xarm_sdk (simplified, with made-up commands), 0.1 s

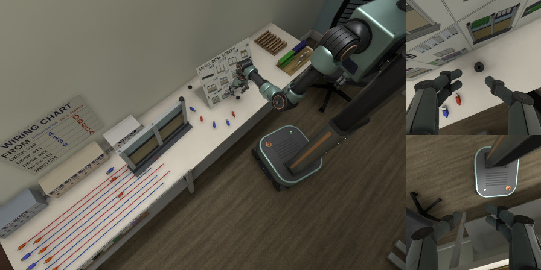R 130 -257 84, -5 4 -100, 2 100 4, 45, tips 0 -31 145, 12 30 146, -12 30 146. L 400 359 78, 1 3 -100, -33 -94 -3, 41, tips 0 30 146, 12 -28 147, -12 -28 147. Base. Camera -274 971 1271, 39 -21 -90, -47 -88 0
right.set_servo_cartesian([130.1, -256.7, 83.9, 177.7, -3.0, 179.0])
right.set_gripper_position(301)
right.move_thumb(0.0, -31.4, 145.3)
right.move_index(11.5, 30.3, 146.3)
right.move_middle(-11.5, 30.3, 146.3)
left.set_servo_cartesian([399.8, 358.8, 77.6, -178.5, 0.2, -19.1])
left.set_gripper_position(277)
left.move_thumb(0.0, 29.7, 145.7)
left.move_index(11.5, -28.4, 146.6)
left.move_middle(-11.5, -28.4, 146.9)
base.move(0.0, 0.0, 0.0)

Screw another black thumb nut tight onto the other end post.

right.set_servo_cartesian([130.1, -256.6, 83.9, 177.7, -3.0, 179.0])
right.set_gripper_position(303)
right.move_thumb(0.0, -31.7, 145.3)
right.move_index(11.5, 30.6, 146.3)
right.move_middle(-11.5, 30.6, 146.3)
left.set_servo_cartesian([401.0, 343.6, 51.1, -178.6, 0.2, -15.9])
left.set_gripper_position(278)
left.move_thumb(0.0, 29.5, 145.9)
left.move_middle(-11.5, -28.5, 146.9)
base.move(0.0, 0.1, 0.0)
